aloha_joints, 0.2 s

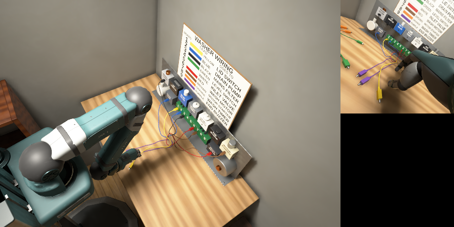R joints 1 80 142 -99 9, 368 13 83, 35 9 -93, 93 -15 33, 21, tips 15 22 125, 15 71 126, 6 43 74. Torso joints 860. Base. Camera 110 -425 1134, 44 40 -80, 73 -68 7
[0.024, 1.399, 2.483, -1.736, 0.157, 0.21, 0.015, 0.022, 0.125, 0.015, 0.071, 0.126, 0.006, 0.043, 0.074, 0.860, 0.000, 0.000, 0.000]

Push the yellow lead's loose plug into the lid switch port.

[0.047, 1.477, 2.451, -1.787, 0.421, 0.21, 0.015, 0.022, 0.125, 0.015, 0.072, 0.126, 0.006, 0.043, 0.074, 0.860, 0.000, 0.000, -0.001]
